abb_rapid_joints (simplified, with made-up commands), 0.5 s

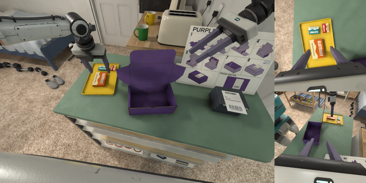R joints 88 33 -71 46 122 -100 -79, 569 -175 233, -17 68 -71, 98 19 -5, 55. L joints 99 43 -107 84 89 -71 48, 583 278 85, 21 2 -98, 12 -99 0, 86. Torso joints 395. Base. Head 8 52. Camera 145 10 497, 61 8 -79, 13 -99 0
T_ROB_R: MoveAbsJ [88.3,32.7,-70.6,46.1,121.8,-100.2,-78.6], v10, fine, tool0;
T_ROB_R: g_MoveTo 55.2;
T_ROB_L: MoveAbsJ [98.8,43.5,-107.5,83.7,88.9,-71.1,47.6], v10, fine, tool0;
T_ROB_L: g_MoveTo 86.4;
Set_torso [395.1];
Set_base [0.0,0.0,0.0];
Set_head [7.5,52.0];

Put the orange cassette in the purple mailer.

T_ROB_R: MoveAbsJ [88.9,28.5,-72.1,43.3,122.2,-100.2,-80.0], v40, fine, tool0;
T_ROB_L: MoveAbsJ [99.5,48.7,-108.2,88.1,88.0,-71.4,49.2], v50, fine, tool0;
Set_torso [398.2];
Set_base [5.8,0.1,-1.4];
